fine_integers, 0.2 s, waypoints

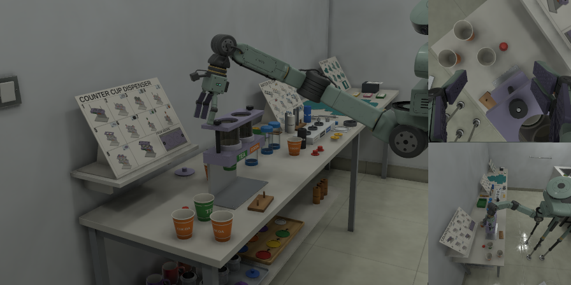R 824 280 340, 19 24 -95, 79 -61 0, 90. Base. Camera 47 1440 682, 52 -80 -29, -85 -53 -4
82433,28016,34021,-26731,-13127,-4199,8973,0,0,0

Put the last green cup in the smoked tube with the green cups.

82164,31911,30821,-27574,-11507,-4447,8975,26,-2,0
